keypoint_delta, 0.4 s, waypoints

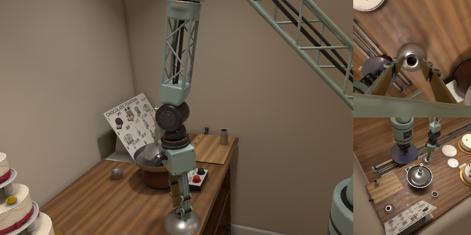R -30 599 772, 0 100 0, -40 0 92, 65. Camera 665, -2 33 94, 100 7 0

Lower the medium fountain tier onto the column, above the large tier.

R501502499488501527510500475
